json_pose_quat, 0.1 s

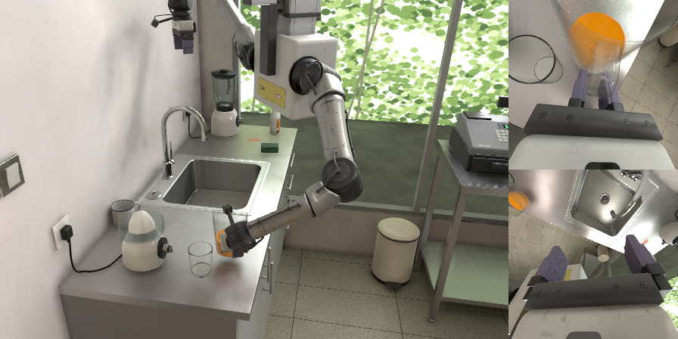R 330 -260 1544, 0 0 -100, 0 -100 0, 94. L 388 317 1026, -20 -71 -68, -96 27 0, 22. Base. Camera 859 1372 1849, -41 -80 -43, -89 45 1
{"right": {"position": [0.330, -0.260, 1.544], "rotation": [0.000, -1.000, -0.001, 0.000], "gripper": 0.094}, "left": {"position": [0.388, 0.317, 1.026], "rotation": [0.319, 0.554, -0.729, 0.243], "gripper": 0.022}, "base": [0.000, 0.000, 0.000]}

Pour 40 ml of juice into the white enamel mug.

{"left": {"position": [0.392, 0.291, 1.045], "rotation": [0.295, 0.607, -0.692, 0.258], "gripper": 0.000}}
